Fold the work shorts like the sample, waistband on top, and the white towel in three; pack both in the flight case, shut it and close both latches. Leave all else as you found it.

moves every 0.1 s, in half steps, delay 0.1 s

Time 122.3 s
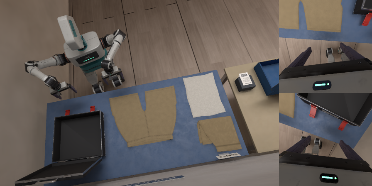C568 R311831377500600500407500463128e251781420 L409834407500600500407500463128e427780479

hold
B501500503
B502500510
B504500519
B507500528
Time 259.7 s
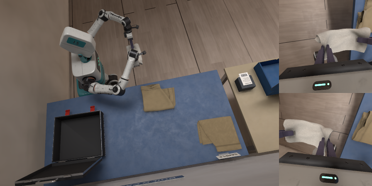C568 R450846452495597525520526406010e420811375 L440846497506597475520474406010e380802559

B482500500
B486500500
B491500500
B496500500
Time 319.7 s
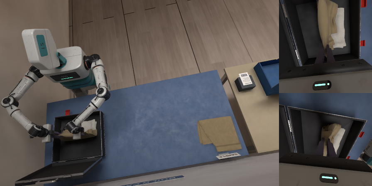C568 R299846294514599502487500599012e234774343 L346846298486599498487500599010e404779357

R502512486 L502514486
R503520479498500500500 L503520479498500500500
R503524475496502499500 L503522475496500499500
R505526473496500499500 L504526471496500499500
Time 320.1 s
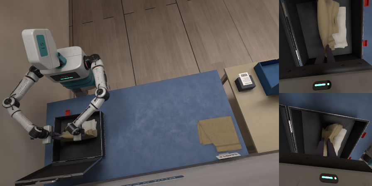C568 R300849291514599501487501599012e236776342 L346849294486599497487501599010e401781355

R504530469496500499500 L504532469496500499500
R504534467494500499500 L506534467494500499500
R504536467494500499500 L504534465494500499500
R504536467494500499500 L504536467494498499500
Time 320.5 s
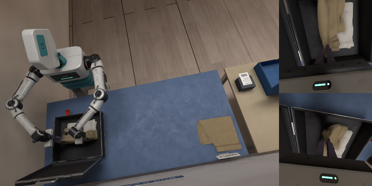C568 R301857283515599497487505599012e240781340 L347857286487599494487505599010e396786354

R506536467492500499500 L504536467492498499500
R506536469492500499500 L506538469492500499500
R504538471494502499500 L504538471494500501500
R504540471494502499500 L504538471494500501500
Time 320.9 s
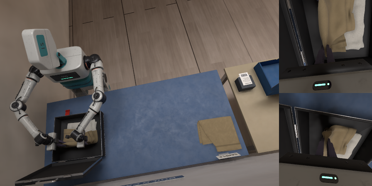C568 R302864277515599493487509599012e244786338 L348865280488599489487509599009e392792353

R503540473494500499500 L505540473494500499500
R503540477494500499500 L503540475492500499500
R503540479494500499500 L501540480494500499500
R504536481494500501500 L504538483494500499500
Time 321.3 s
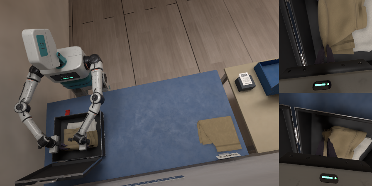C568 R302874271516598489487513598012e248792338 L349873275488598485487514598009e386797353

R502532486494500501500 L502534486494500499500
R501528492496500499500 L503526490
R501522494496500499500 L501520492498500498500
R500512496 L500512496
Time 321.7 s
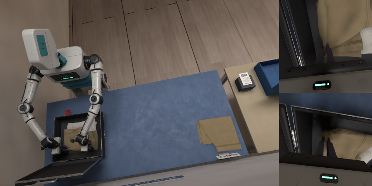C568 R303880268516598485487517598012e250795338 L349880272488598482487517598009e383801353

hold
hold
hold
R500502496500500500510 L500502496498500500510
R501504492498500500518 L501502492496500500520
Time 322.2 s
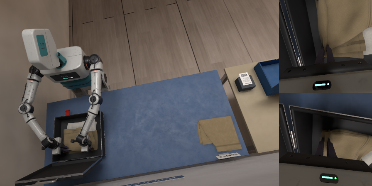C568 R303881268516597484487518598012e250796338 L349881271489598481487518598009e383801353

R501502490496500499500 L503502492496500500500
R501498490494500499518 L501500492496500499528
R501496490 L501496490496500499500e498490500
R503496492496500500500 L501494490496500500500
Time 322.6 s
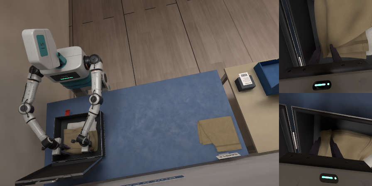C568 R303881266517597481487521597042e250796338 L350881269489597478487521597042e383801353

R501498496 L501496494
R500496498 L500496498498500500500
R500486498 L500486500
R500474502 L500474502
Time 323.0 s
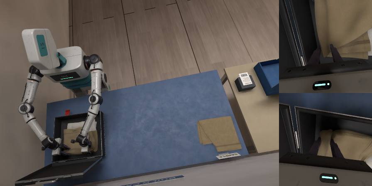C568 R303880265516597480487522597042e250795338 L350880268489596476487523597042e385799353

R499460504e488472500 L499460504
R499450506e484462502 L499450506
R499442510 L499442510
R498438516 L498438516
